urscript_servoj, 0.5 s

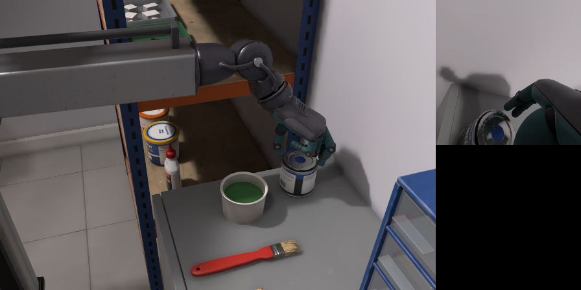R joints -88 89 293 -21 -57 36, 121 879 91, 1 0 -100, 52 85 1, 65, tips 15 8 122, 24 87 123, 6 87 123, -9 31 77, -18 32 69. Torso joints 606. Camera 716 528 629, -76 22 -61, 29 96 0
servoj([-1.5371, 1.5544, 0.293, -0.3653, -0.9986, 0.6278])
rq_move(78)
set_thumb([0.015, 0.008, 0.122])
set_index([0.024, 0.087, 0.123])
set_middle([0.006, 0.087, 0.123])
set_ring([-0.009, 0.031, 0.077])
set_little([-0.018, 0.032, 0.069])
set_torso([0.606])

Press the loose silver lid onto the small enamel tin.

servoj([-1.5269, 1.6347, 0.272, -0.3427, -1.0704, 0.5842])
rq_move(37)
set_thumb([0.015, 0.000, 0.122])
set_index([0.024, 0.095, 0.122])
set_middle([0.006, 0.095, 0.123])
set_ring([-0.009, 0.031, 0.078])
